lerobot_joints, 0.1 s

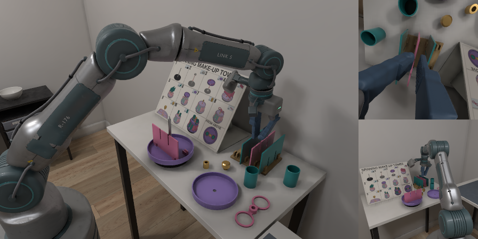R joints 18 39 66 4 69 -26, 688 -202 928, 12 2 -99, -11 99 1, 10. Torso joints 21. Base. Camera 98 -618 1370, 49 72 -49, 82 -57 -2
{"j1.pos": 18.2, "j2.pos": 39.0, "j3.pos": 66.3, "j4.pos": 3.5, "j5.pos": 68.6, "j6.pos": -25.8, "grip.pos": 11, "t1.pos": 21.1, "forward.pos": 0.0, "left.pos": 0.0, "turn_left.pos": 0.0}

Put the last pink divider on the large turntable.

{"j1.pos": 18.7, "j2.pos": 39.1, "j3.pos": 66.9, "j4.pos": 4.7, "j5.pos": 66.8, "j6.pos": -29.4, "grip.pos": 11, "t1.pos": 21.1, "forward.pos": 0.1, "left.pos": 0.1, "turn_left.pos": 0.0}
